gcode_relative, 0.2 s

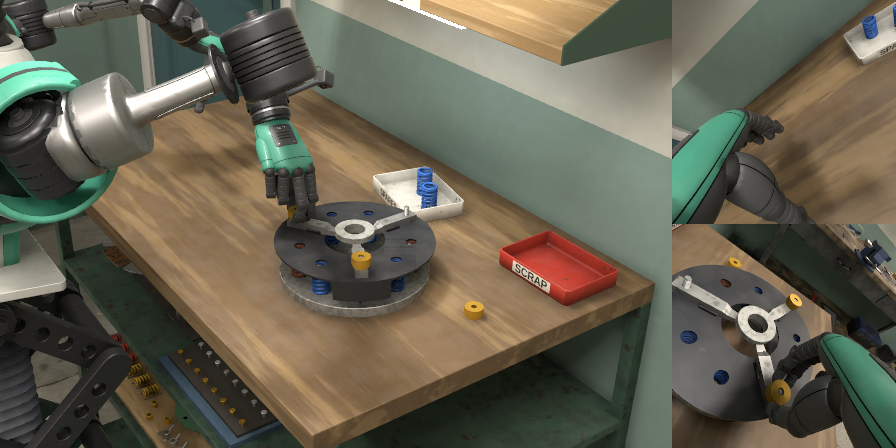R 424 -176 94, -1 -1 -100, -16 -99 2, 22, tips 15 27 125, 24 65 125, 7 65 125, -10 40 66, -21 39 60. L 485 154 149, 0 -1 -100, -100 0 0, 96, tips 15 12 123, 21 -106 124, 4 -106 125, -13 -107 122, -28 -104 102. Base. Camera -244 -1310 796, 48 73 -48, 84 -55 0

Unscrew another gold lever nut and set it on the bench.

T1 G91 G1 X0.5 Y0.0 Z0.0 A0.0 B0.0 C5.3 S7.1
T1 M100 (thumb) 0.6 7.6 -2.3
T1 M100 (middle) -0.5 -0.2 -1.1
